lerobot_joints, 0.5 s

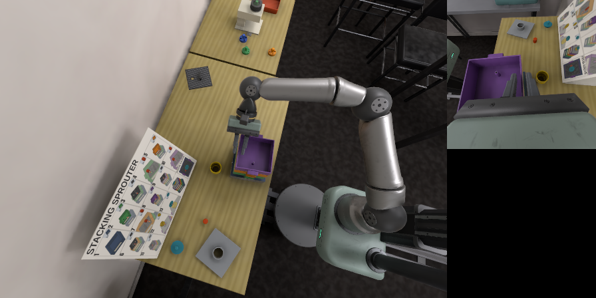R joints 60 60 73 78 -10 81 87, 577 -74 186, -9 73 -68, 99 12 0, 20. Torso joints 424. Base. Camera 596 154 906, 5 -29 -96, -96 -29 4
{"j1.pos": 60.2, "j2.pos": 60.4, "j3.pos": 72.9, "j4.pos": 78.3, "j5.pos": -9.5, "j6.pos": 81.3, "j7.pos": 86.6, "grip.pos": 18, "t1.pos": 424.0, "forward.pos": 0.0, "left.pos": 0.0, "turn_left.pos": 0.0}

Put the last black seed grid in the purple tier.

{"j1.pos": 59.9, "j2.pos": 58.3, "j3.pos": 74.9, "j4.pos": 75.3, "j5.pos": -8.2, "j6.pos": 85.0, "j7.pos": 88.6, "grip.pos": 18, "t1.pos": 424.5, "forward.pos": 0.0, "left.pos": 0.0, "turn_left.pos": 0.0}
